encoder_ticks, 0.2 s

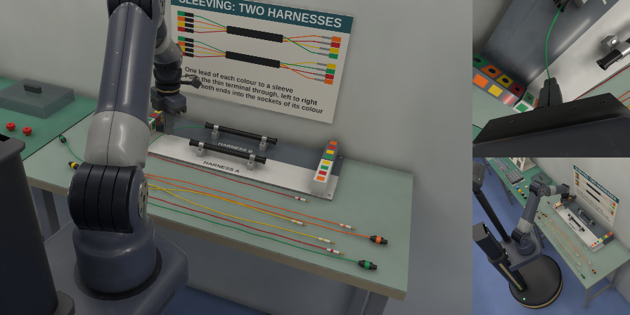R joints -23 50 72 1 58 -137, 544 208 39, -1 1 -100, -36 -93 0, 0. Torso joints 456. Base. Camera -381 -429 691, 76 34 -55, 44 -89 6
1788,2617,2871,2058,2710,494,0,456,0,0,2048

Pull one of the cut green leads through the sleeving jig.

1783,2632,2814,2077,2754,695,0,456,0,0,2048
